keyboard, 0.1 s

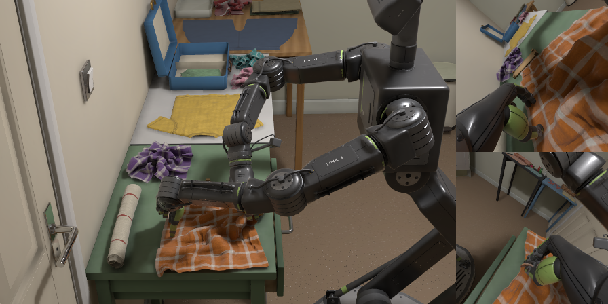R 37 988 1376, 13 99 -1, -4 -1 -100, 0, tips 16 38 123, 24 50 126, 6 49 124, -10 43 56, -22 42 51. L -186 1032 1395, -17 98 4, 0 4 -100, 45, tips 15 -16 125, 24 -77 125, 7 -77 125, -10 -40 66, -22 -39 59. Base. Camera 1828, -2 50 87, 100 3 0

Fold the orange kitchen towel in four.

L> x1
